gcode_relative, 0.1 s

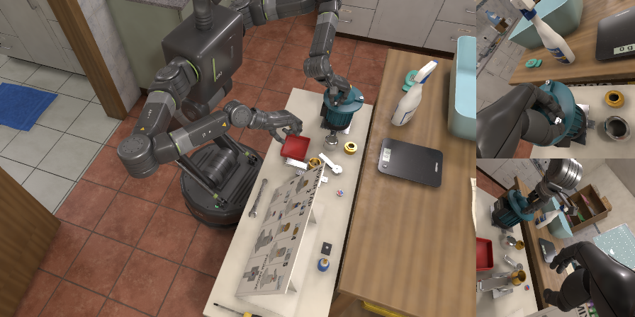R 436 -156 1064, 46 8 -88, 45 84 31, 35, tips 15 22 124, 23 72 126, 6 72 125, -10 40 66, -21 39 59. L 488 149 974, 0 0 -100, -65 -76 0, 5, tips 15 -35 124, 24 -54 125, 7 -57 125, -10 -42 58, -22 -40 53. Base. Camera 708 -831 1976, -33 46 -82, 85 53 -4

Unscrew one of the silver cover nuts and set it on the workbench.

T1 G91 G1 X0.0 Y0.0 Z0.0 A0.0 B0.0 C0.0 S35.7
T2 G91 G1 X-0.1 Y0.1 Z0.9 A0.1 B0.1 C-3.0 S0.0
T2 M100 (thumb) -1.0 3.0 1.0
T2 M100 (middle) 0.0 -1.0 1.0
